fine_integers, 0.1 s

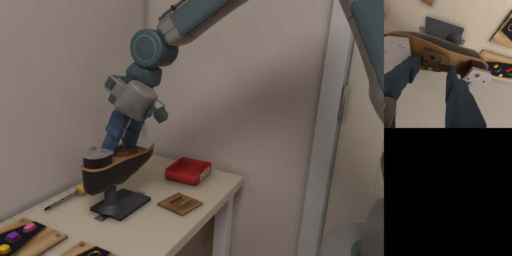R 624 133 152, 40 12 -91, -10 99 9, 58. Camera 50 686 438, 52 -80 -28, -83 -55 4
62362,13312,15221,-1114,27171,1518,5808

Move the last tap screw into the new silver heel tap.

62366,13322,15599,-1189,27170,1470,5808
